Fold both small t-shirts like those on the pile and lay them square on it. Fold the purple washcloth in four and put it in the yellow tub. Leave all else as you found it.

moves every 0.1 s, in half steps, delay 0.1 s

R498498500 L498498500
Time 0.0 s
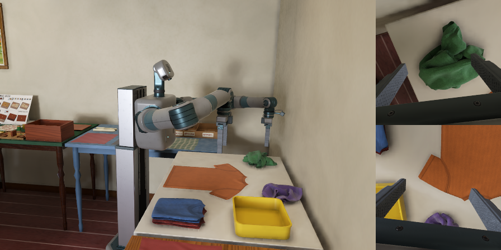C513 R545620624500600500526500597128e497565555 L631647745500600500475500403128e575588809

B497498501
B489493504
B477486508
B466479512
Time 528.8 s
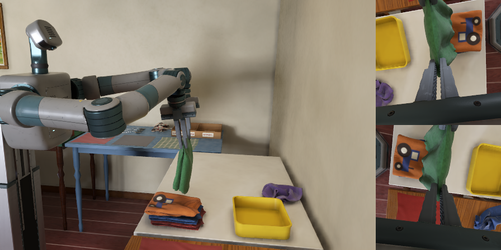C513 R501595544515598514599487491007e444550466 L504595574511598483401513510008e462537663

R588506492 L588506492e515508444
R586508491 L586508491e513510443
R582510493 L582510493e514514439
R576512492 L576510492e512512437
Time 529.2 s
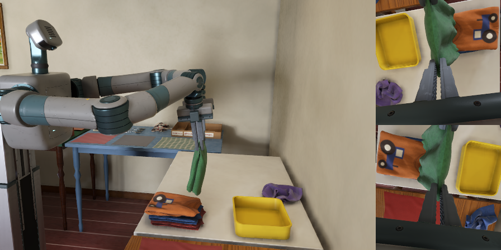C513 R516597542514598514599487491007e448549474 L519597572511598483401513510008e464538654

R566512494 L566510494
R554510494 L553510496
R533504497 L533506497
R514500498
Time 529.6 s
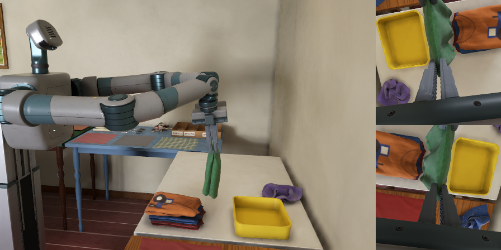C513 R529599541514598514599487491007e451549483 L532599571511598483401513510008e466540645

hold
hold
hold
hold
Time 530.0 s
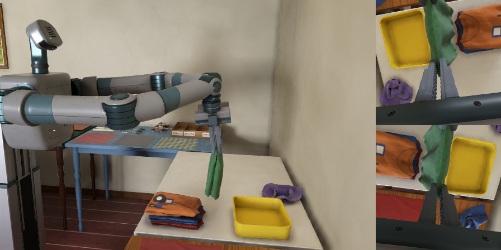C513 R531599541515598514599486491007e451549484 L534599571512598483401514510008e466540644

hold
L498498500
hold
R496506499e502510511 L498506500e502512490
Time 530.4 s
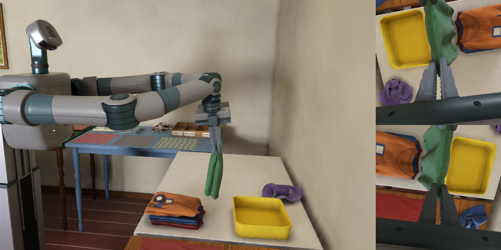C513 R531599541515598514599486491007e451549484 L534599571512598483401514510008e466540644

R496522499e502524511 L496522501e502526490
R496542499e502544511 L496542501e501546492
R498558500e503558509 L498556502e501560492
R498560500e503562509 L500560500e501564492
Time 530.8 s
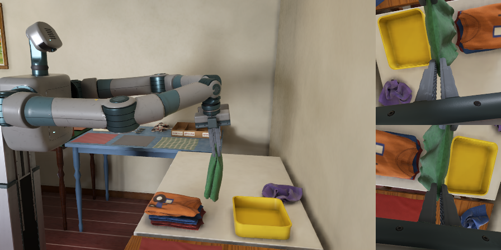C513 R531603541515598514599486491007e451552484 L534603571512598483401514510008e466544643

R498554502e503556509 L498554500e502558490
R496542501e502550511 L496542499e502552490
R496524501e502534511 L496522501e499536492
L496506501
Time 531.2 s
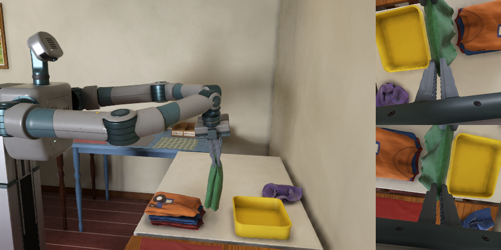C513 R531613541515598514599486491007e451562484 L534613571512598483401514510008e466553644

hold
R496496499
hold
hold
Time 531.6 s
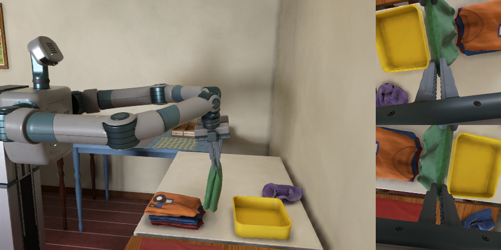C513 R531614541515598514599486491007e451564484 L534614571512598483401514510008e466555643

hold
hold
hold
R494498501 L496498501
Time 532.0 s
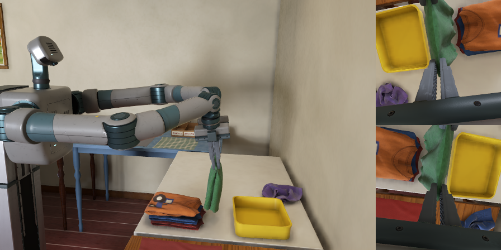C513 R531614541515598514599486491007e451564484 L534614571512598483401514510008e466555643

R484502501500500498500 L484504501498500498500
R469508503501500496500 L471508502499500496500
R457514503499502494500 L457514503499500492500
R447518504499500492500 L447516504499500492500
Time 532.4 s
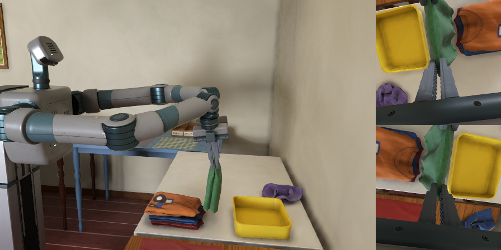C513 R529615541516598514598485491007e450565482 L532615571513598483402515510008e466556646

R441520503500500490500 L441522505498500489500
R437524504500500488500 L436524506498500489500
R432526505500500486500 L432528505498500488500
R428528507498500486500 L428528507498500486500e488510553
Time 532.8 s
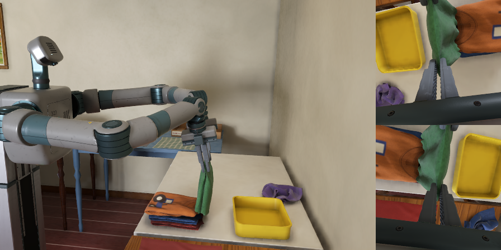C513 R520618542522597513597479490007e447568472 L523619572519596482403521509008e464557656

R426528506499500484500 L426530506499500484500
R424528508499500482500 L424528508499502482500
R424532508499500480500 L422530506499502482500
R424534508499500480500 L424532506497500479500
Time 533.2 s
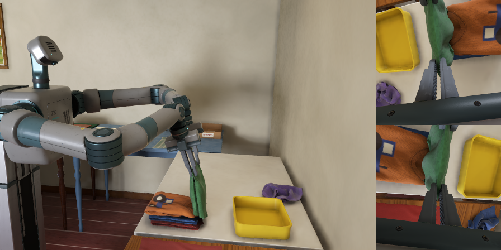C513 R508624543532594513595469490007e442572463 L511624573529594481405531509008e462559665

R428536507497500481500 L428536507497500479500
R430538507499500482500 L430538507497500479500
R436538506497500481500 L436540506499500482500
R440540507499500484500 L441540505499500484500
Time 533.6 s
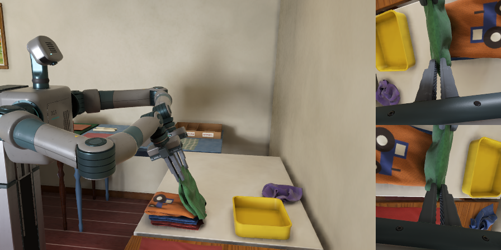C513 R496630544543589511590457491007e438578457 L499630574541589480410543509008e460563672

R446538506499498484500e491526494 L447542504498500486500e499532504
R453540505498500486500e489542494 L453538505498500486500
R459536504498500488500 L459536504500500488500
R465532503500500490500 L465530503500500488500
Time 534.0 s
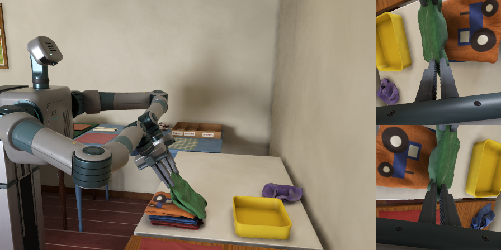C513 R486637545552585511585448491007e436584455 L489637575549585479415551508008e460568673

R477520502 L477520502
hold
hold
hold
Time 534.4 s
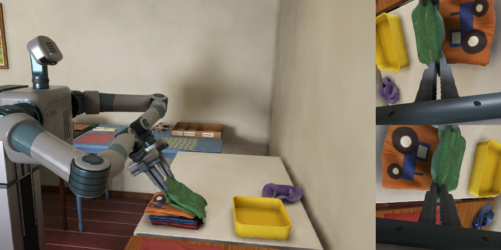C513 R482641546556582510583444491007e435589455 L485642575553582479417556508008e460573672

hold
hold
hold
hold
hold
R498498500 L498498500
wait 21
R496498499500500498500
R492504501499500496500 L492504501499500496500
R486512502499500494500 L486512502499500494500
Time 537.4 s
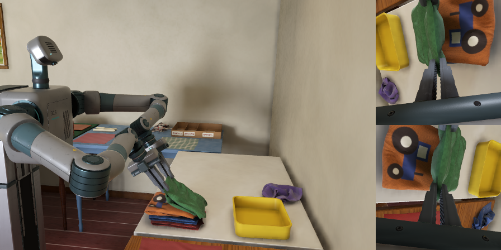C513 R482641546556582510583445492007e435589455 L485642575553582479417556508008e460573672

R479520503499500492500 L477520502499500492500
R475524504500500490500 L473524504500500490500
R469526503498500488500 L471526503500500488500
R467528503498500489500 L469528503498500488500
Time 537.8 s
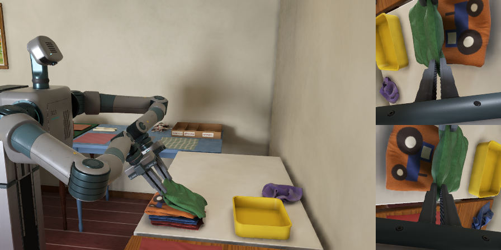C513 R479644546559580510580441492007e434593455 L482645576556580479420559508008e460576672

R467530505500500490500 L467532503500500490500
R469532505499500492500 L467532503499500492500
R469530505499500492500 L469530503499500492500
R471528503499500494500 L471528505
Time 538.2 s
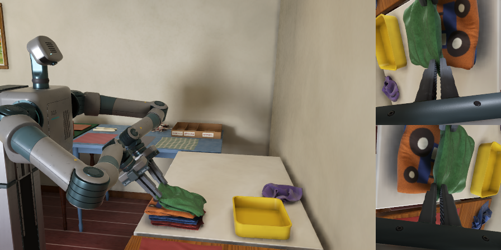C513 R474650547564576510577436492007e432599456 L477650576561576478423564507008e459584671

R475524502499500494500 L475524504499500494500
R479520503 L477520504
R486512502 L486512502
hold
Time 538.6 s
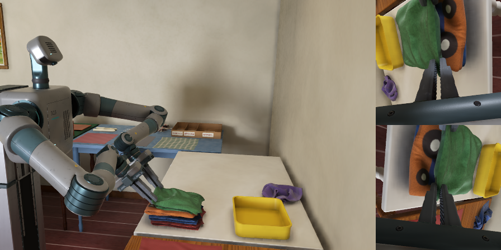C513 R470655547567574509574434493007e431605457 L473655577564574478426567507008e458590670

hold
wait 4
L500498502
hold
hold
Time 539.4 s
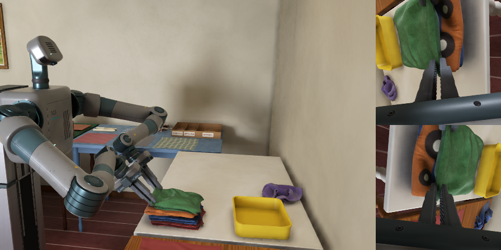C513 R469655547567574509574433493007e430605457 L472656577564574478426567507008e458591670

hold
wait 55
R498500502500500500506 L498498500500500500506
hold
hold
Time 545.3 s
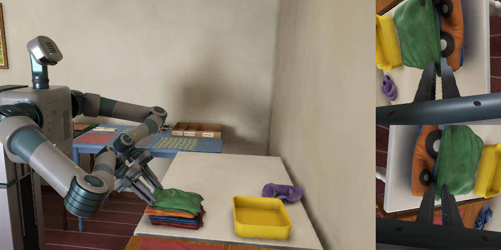C513 R469655547567574509574434493013e430605457 L472656577564574478426567507014e458591670

R496498499 L496498499500500498497
hold
hold
L498498502
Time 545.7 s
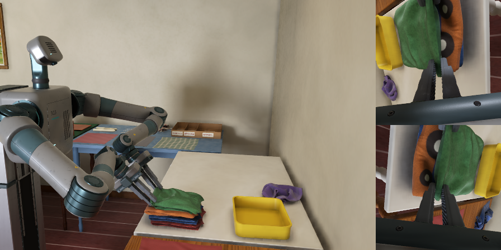C513 R469656547567574509574434493013e430605457 L472656577564573478426567507012e458591670

hold
hold
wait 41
R498498500500500498513 L498498500500500500515
hold
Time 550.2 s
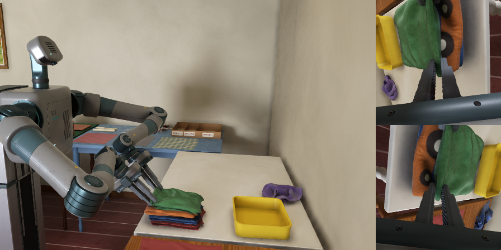C513 R469655547567574509574434493013e430605457 L472656577564573478426567507012e458591670

hold
R498498502
hold
hold
hold
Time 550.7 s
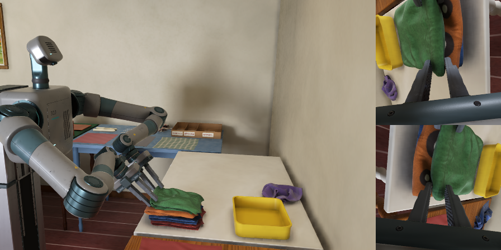C513 R469655547567573509574433493026e430606457 L472656577564573478426567507027e458591670

hold
hold
hold
hold
hold
hold
hold
hold
hold
hold
hold
R498498500
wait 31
R494496501500500502500 L494496501500500502500
R484490501501500508500 L482492501501500508500
R471484503502500514500e510478502 L469484503502500512500
R461478504501500518500 L459478504501500518500
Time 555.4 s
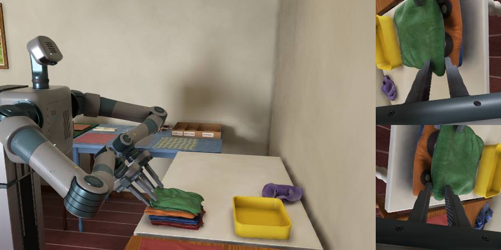C513 R468655548566574509575434493026e430605457 L471655577563574478425566507027e458590670

R455476505501500520500 L455478503501500520500e506468501
R455478505501500520500 L457478505501500520500
R459476504501500518500 L461474504501500518500
R470464499501500516500 L471464505503500517500
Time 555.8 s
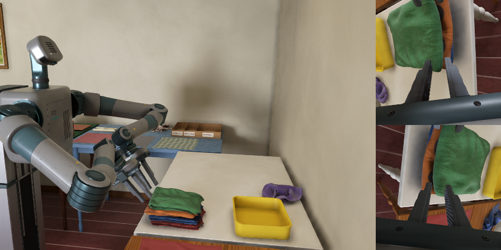C513 R461652548557581510582443492026e433601458 L464652578555581478418557508027e459586670

R483450495501500516500 L483450507501500516500
R496436489501500518500 L498438512503500517500
R509430483503500519500 L512430516501500518500
R522426477503500521500 L525426518503500521500
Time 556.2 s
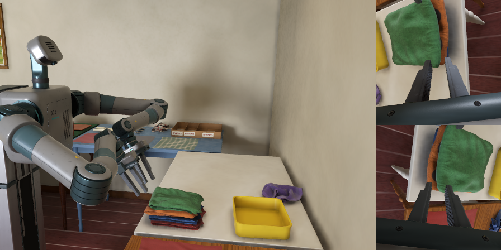C513 R458644548549587511587452492026e434595457 L461645579546586480413549508027e459578672

R533426473503500521500 L535426522502500523500
R541424470502500523500 L543426521502500523500
R545426471502500523500 L549426520502500525500
R549428471502500523500 L554428519500500524500
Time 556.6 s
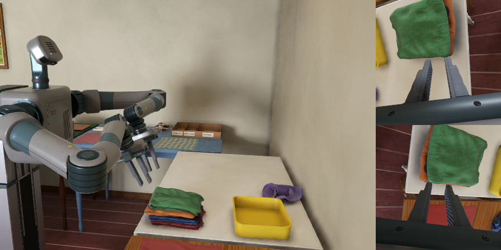C513 R463632543538592512593463491026e434583452 L467632583535592481408537509027e457565679

R551434474502500523500 L556432515500500522500
R552440476502500523500 L557440513501500520500
R552446480501500520500 L555446509503500519500
R549454486501500516500 L552454504501500516500e504474485
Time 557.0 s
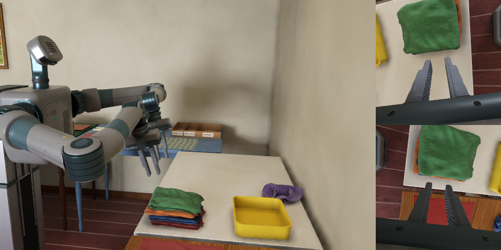C513 R472620539524596514597477491026e433575450 L476621586521596482403523509027e455558682

R542462490500500512500 L542464501502500514500
R525478494501500508500 L526476502
R511488498
hold
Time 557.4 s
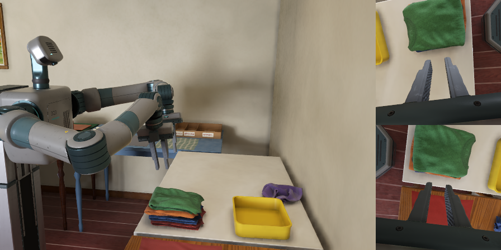C513 R479614536515598515599486491026e436570452 L485614586512598483401514510027e456554680

hold
hold
L498500500
B503504500
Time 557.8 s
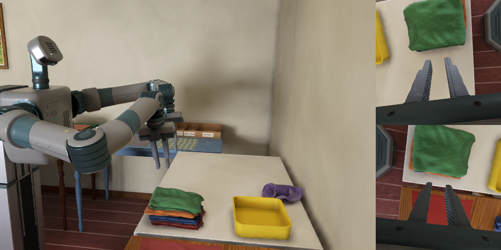C513 R480613536515598514599487491026e436570452 L485614586512598483401514510027e456553680

B507510500
B513517500
B518523500
B522530500
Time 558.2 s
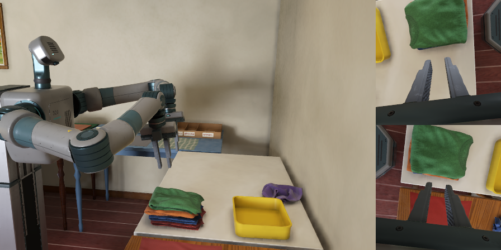C513 R482613539515598515599486490026e438570456 L487613589512598483402514510027e458554683

B526535500
B530540500
B534545500
B537549500
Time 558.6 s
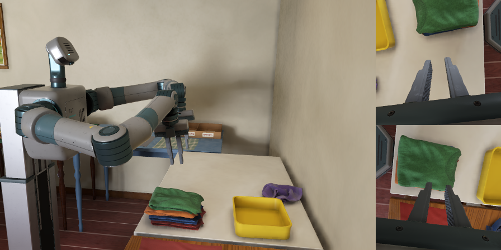C513 R494613552515598515599486491026e450570468 L499614602512598483401514510027e470554696

B539553500
B541556500
B543559500
B545560500
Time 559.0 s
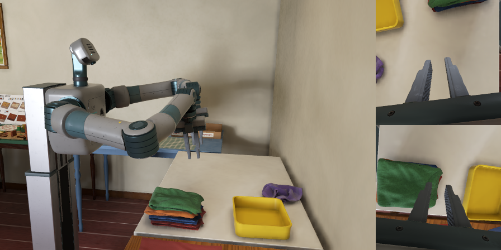C513 R512614571515598515599487490026e468570488 L517614621512598483401514510027e488554715

B546560501
B546560501
B545560500
B544560500
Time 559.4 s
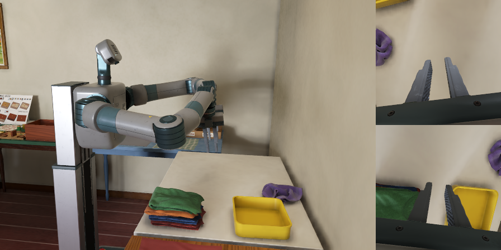C513 R533613595515598514599487491026e489570510 L538614644512598483401514509027e509554738

B543558500
B541555500
B538551500
B535547500
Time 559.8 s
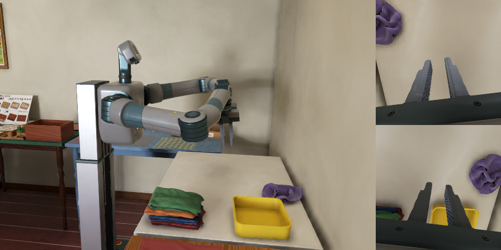C513 R553613617515598514599487491026e509570532 L558614667512598483401514510027e529554760

B532542500
B528537500
B524532501
B520527500
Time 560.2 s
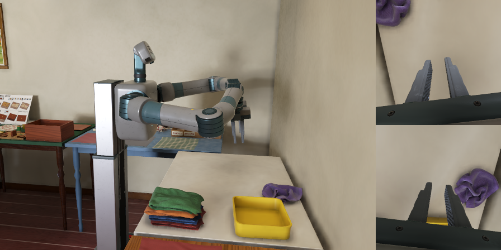C513 R568613633515598514599487491026e524570549 L573614683512598483401514510027e544554776

B515520500
B510514500
B505507500
hold
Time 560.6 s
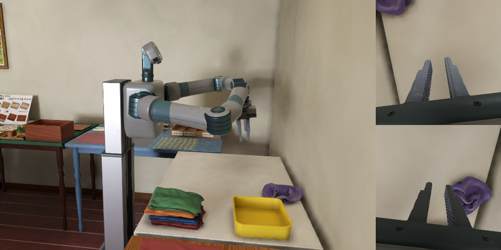C513 R576614642515598514599487491026e532570557 L581614692512598483401514509027e551553785

hold
hold
hold
hold
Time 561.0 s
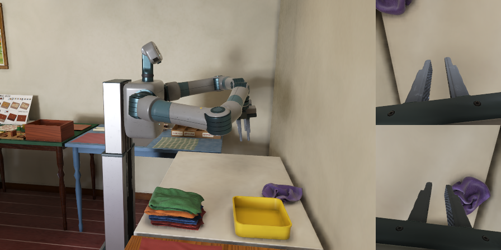C513 R576613641515598515599486491026e532570557 L581614691512598483401514510027e552553785

hold
hold
hold
R509504481
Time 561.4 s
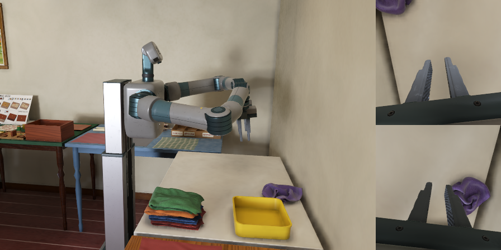C513 R576613641515598514599487491026e532570557 L581614691512598483401514510027e552554785

R524512461502498502500
R538522439
R546530430503496505500
R551538423501496504500
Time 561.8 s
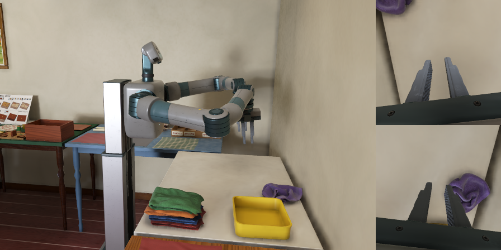C513 R581616635513598515599488491026e530572555 L581614691512598483401514510027e552554785

R555548420501496504500
R558556416501496504500
R560564414503496505500
R560572416503496505500
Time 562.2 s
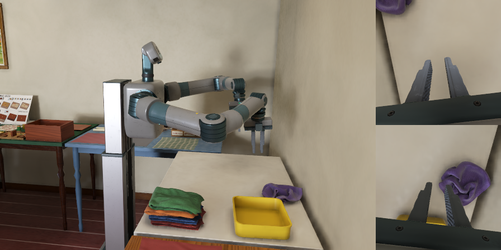C513 R590625621509598517599492494026e526576550 L581614691512598483401514510027e552554785

R558576418501496504500
R554580426501496504500
R549582435501496504500
R541584446502496502500
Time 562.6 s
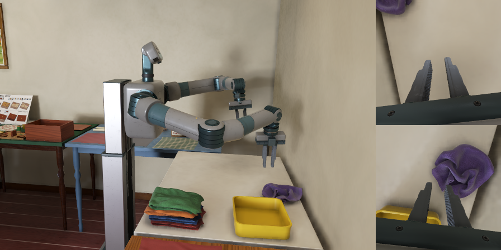C513 R601638607505598519600495497026e525582549 L581614691512598483401514510027e552554785

R535584459502496502500
R524578475
R514568488500498502500
R505546497
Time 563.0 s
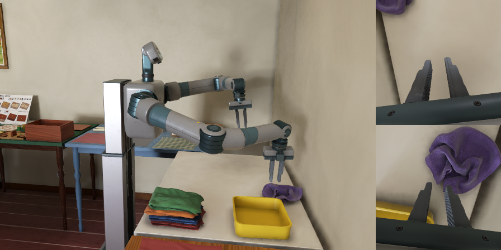C513 R607653600502598521600498499026e526588552 L581614691512598483401514510027e552554785

hold
hold
hold
hold
